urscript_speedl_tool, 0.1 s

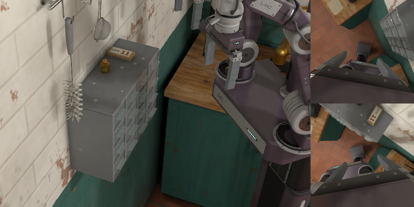R 143 834 1461, 0 100 0, -41 0 91, 110. L 219 835 1163, 0 100 0, -41 0 91, 110. Camera 2415, 3 63 77, 100 -5 0

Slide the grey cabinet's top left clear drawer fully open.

speedl(in_tool([0.000, 0.000, 0.000, 0.00, 0.00, 0.00]), a=5) # right
rq_move(0) # right
speedl(in_tool([0.044, 0.029, 0.041, -0.07, 0.05, 0.17]), a=5) # left
rq_move(79) # left
